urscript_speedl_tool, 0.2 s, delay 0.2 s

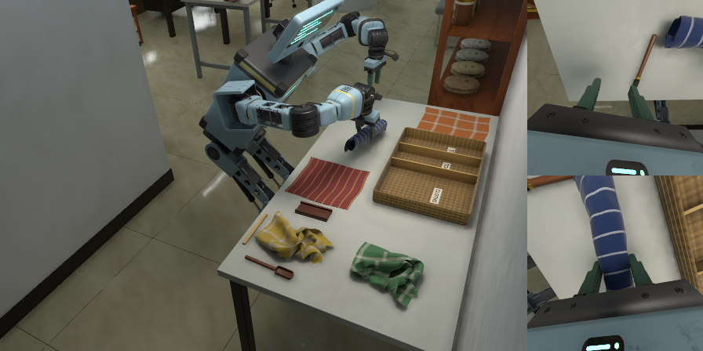R 356 946 1517, 16 97 20, 78 0 -62, 46. L 439 862 1800, 0 100 0, -67 0 -74, 50. Base. Camera 1825, -4 60 80, 100 7 0

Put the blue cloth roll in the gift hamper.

speedl(in_tool([0.039, 0.053, -0.050, -0.16, 0.00, 0.53]), a=5) # right
rq_move(162) # right
speedl(in_tool([0.000, 0.000, 0.000, 0.00, 0.00, 0.00]), a=5) # left
rq_move(140) # left
set_base([0.000, 0.000, 0.00])
